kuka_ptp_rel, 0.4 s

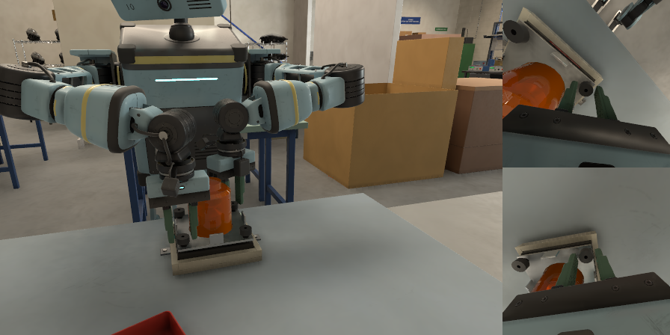R joints 112 18 -103 85 93 -78 64, 519 -66 74, 0 0 -100, 5 -100 0, 33. L joints 110 25 -100 114 -94 81 -62, 393 65 72, -1 0 -100, -48 88 0, 33. Torso joints 460. Base. Camera 1122 -93 404, -91 26 -31, 27 96 -1

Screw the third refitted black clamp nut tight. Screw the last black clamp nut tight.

R: PTP_REL {A1 0.15, A2 0.04, A3 0.07, A4 0.26, A5 -0.11, A6 -0.06, A7 -48.61}
L: PTP_REL {A1 -0.40, A2 0.06, A3 0.85, A4 0.09, A5 -0.02, A6 0.92, A7 49.14}
SET_torso({t1 -0.9})
